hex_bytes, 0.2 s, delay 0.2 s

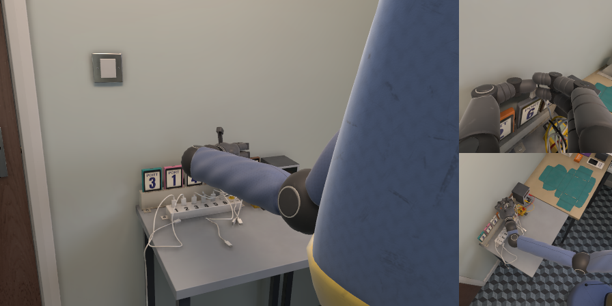R 32 426 1335, 29 19 94, 95 -12 -27, 0, tips 0 -11 158, 15 4 158, -15 11 161. Base. Camera 602, 1 31 95, 100 -4 0

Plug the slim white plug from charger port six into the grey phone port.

7F87FE802800800800FFD800800800800800800800800800800800800
